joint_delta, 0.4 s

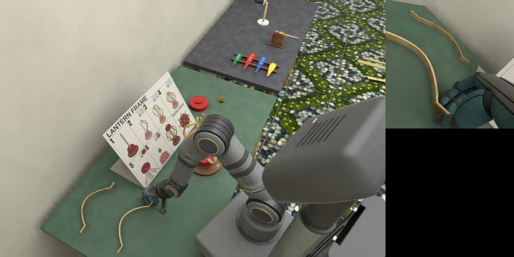R joints -15 38 10 129 10 -24 -5, 418 185 13, -2 8 -100, 95 31 1, 12, tips 13 27 104, 20 52 105, 6 52 105. Torso joints 583. Base. Camera -56 413 1066, 46 -44 -77, -69 -72 0

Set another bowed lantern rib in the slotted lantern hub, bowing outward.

R500501500500499500500488t500506500i500492500m500493500 B500500500
